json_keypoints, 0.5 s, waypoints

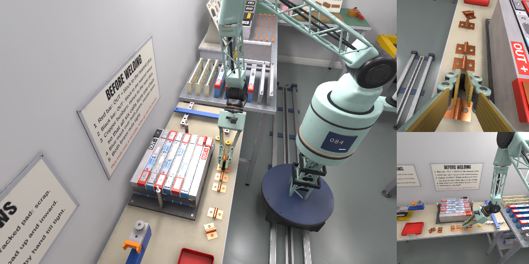R 351 -516 35, 69 0 -73, 0 -100 0, 12. Camera 1043 -472 904, -70 -17 -70, -24 97 0
{"arm": {"points": [268.6, -515.2, 122.2, 351.2, -499.7, 35.0, 351.1, -531.5, 35.0]}}

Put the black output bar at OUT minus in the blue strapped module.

{"arm": {"points": [266.0, -530.5, 234.5, 348.4, -521.1, 147.2, 348.3, -541.2, 147.2]}}
